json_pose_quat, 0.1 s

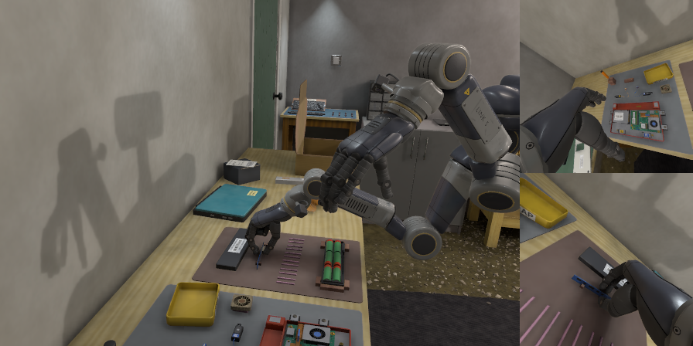R 578 -435 21, 9 -5 -99, 87 -48 11, 13, tips 15 33 124, 23 61 125, 6 61 125, -10 40 66, -21 39 59. L 569 -34 327, 0 0 -100, -100 0 0, 96, tips 15 12 123, 21 -106 124, 4 -106 125, -13 -107 122, -28 -104 102. Base. Camera 939 497 572, -34 -89 -32, -94 35 2
{"right": {"position": [0.578, -0.435, 0.021], "rotation": [0.047, 0.859, 0.509, 0.027], "gripper": 0.013, "thumb": [0.015, 0.033, 0.124], "index": [0.023, 0.061, 0.125], "middle": [0.006, 0.061, 0.125], "ring": [-0.010, 0.040, 0.066], "little": [-0.021, 0.039, 0.059]}, "left": {"position": [0.569, -0.034, 0.327], "rotation": [0.000, -0.707, 0.707, 0.002], "gripper": 0.096, "thumb": [0.015, 0.012, 0.123], "index": [0.021, -0.106, 0.124], "middle": [0.004, -0.106, 0.125], "ring": [-0.013, -0.107, 0.122], "little": [-0.028, -0.104, 0.102]}, "base": [0.000, 0.000, 0.000]}

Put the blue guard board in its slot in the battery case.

{"right": {"gripper": 0.006, "thumb": [0.015, 0.037, 0.124], "index": [0.023, 0.056, 0.125], "middle": [0.006, 0.057, 0.125], "little": [-0.021, 0.039, 0.060]}, "left": {"position": [0.568, -0.034, 0.327], "rotation": [0.000, -0.707, 0.707, 0.001]}}
